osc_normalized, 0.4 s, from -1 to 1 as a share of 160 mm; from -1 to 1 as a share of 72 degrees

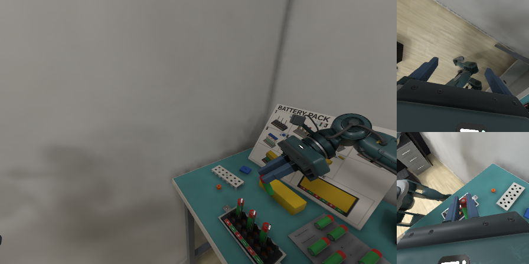R 460 -72 179, -21 77 -60, 97 26 0, 17. L 141 469 140, 0 0 -100, 87 -50 0, 110. Base. Head 14 25. Camera 119 22 444, 88 22 -42, 24 -97 0

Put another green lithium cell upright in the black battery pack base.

[-0.055, 0.199, -0.010, 0.220, 0.068, -0.004, 0.84, 0.000, 0.000, 0.000, 0.000, 0.000, 0.000, -1.00, 0.000, 0.000, 0.000, 0.000, 0.000]
